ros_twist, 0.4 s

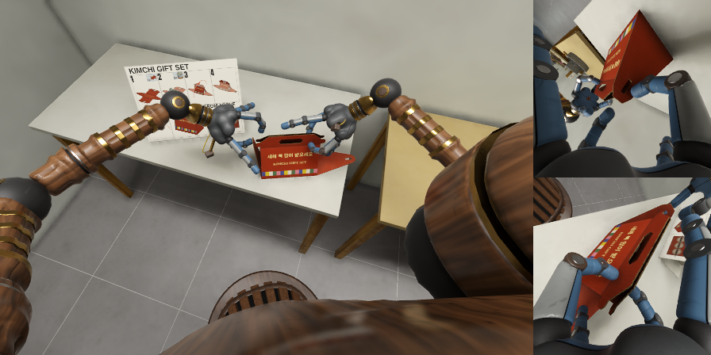R 565 -329 934, 16 68 -72, 97 -23 0, 22, tips 0 -22 161, 126 0 172, 0 20 161, -127 0 172. L 621 -159 961, -19 -80 -57, 13 56 -82, 48, tips 0 34 163, 144 0 159, 0 -33 163, -145 0 159. Base. Camera 99 -23 1621, 47 -15 -87, -31 -95 0

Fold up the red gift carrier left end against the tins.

right_twist: {linear: {x: 0.000, y: 0.001, z: -0.007}, angular: {x: 0.00, y: 0.00, z: -0.02}}
right_gripper: {position: 0.000}
right_thumb: {thumb_x: 0.000, thumb_y: 0.020, thumb_z: -0.010}
right_index: {index_x: -0.011, index_y: 0.000, index_z: 0.004}
right_middle: {middle_x: 0.000, middle_y: -0.029, middle_z: -0.018}
right_ring: {ring_x: 0.014, ring_y: 0.000, ring_z: 0.007}
left_twist: {linear: {x: 0.000, y: 0.000, z: 0.000}, angular: {x: 0.00, y: 0.00, z: 0.00}}
left_gripper: {position: 0.048}
left_thumb: {thumb_x: 0.000, thumb_y: 0.000, thumb_z: 0.000}
left_index: {index_x: 0.000, index_y: 0.000, index_z: 0.000}
left_middle: {middle_x: 0.000, middle_y: 0.000, middle_z: 0.000}
left_ring: {ring_x: 0.000, ring_y: 0.000, ring_z: 0.000}
cmd_vel: {linear: {x: 0.000, y: 0.000}, angular: {z: 0.000}}
